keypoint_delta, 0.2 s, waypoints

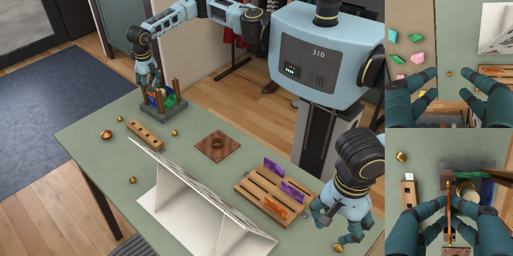R -240 753 1082, 0 100 0, 72 -1 70, 0, tips 18 -8 130, 19 8 131, -19 8 130, -19 -7 131. L 240 643 370, 0 100 0, -67 0 74, 34, tips 19 25 131, 19 -25 131, -19 -25 131, -19 25 131. Base. Camera 895, -6 67 74, 100 10 0

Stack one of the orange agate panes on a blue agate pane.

R500505500499500500499500500t500514493i500477486m500477486r500525485 L500500500500500500500500500t500500500i500500500m500500500r500501500 B500500500
